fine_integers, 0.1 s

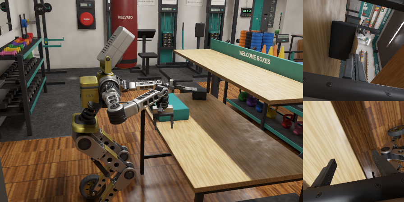R 318 -402 93, 9 0 -100, -98 18 -9, 80. L 706 337 82, 94 -33 -7, 7 -3 100, 0. Base. Camera -114 -1794 750, 24 91 -33, 97 -24 2
31779,-40194,9258,-19670,23592,-947,8032,70600,33737,8206,14149,9961,9267,11,0,0,0

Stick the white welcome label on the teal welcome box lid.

31782,-40195,9255,-19670,23593,-946,8032,70712,33652,8303,14154,9964,9275,34,-14,0,5
